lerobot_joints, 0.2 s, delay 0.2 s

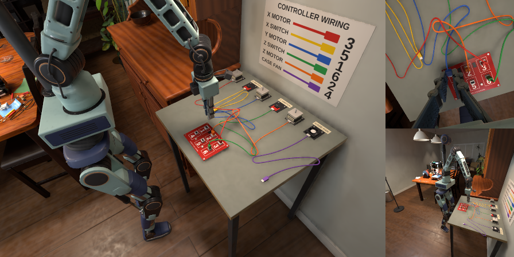R joints 26 34 7 117 2 27 -23, 448 -133 917, 6 6 -100, 2 -100 -6, 14. Torso joints 430. Base. Camera 227 -716 1507, 16 66 -73, 92 -36 -12
{"j1.pos": 26.0, "j2.pos": 33.9, "j3.pos": 6.5, "j4.pos": 117.1, "j5.pos": 1.9, "j6.pos": 27.3, "j7.pos": -23.3, "grip.pos": 10, "t1.pos": 430.2, "forward.pos": 0.0, "left.pos": 0.0, "turn_left.pos": 0.0}

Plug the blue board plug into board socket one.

{"j1.pos": 52.5, "j2.pos": 33.2, "j3.pos": 27.2, "j4.pos": 133.4, "j5.pos": 7.0, "j6.pos": 2.0, "j7.pos": -41.6, "grip.pos": 0, "t1.pos": 430.2, "forward.pos": 0.0, "left.pos": -0.1, "turn_left.pos": 0.0}
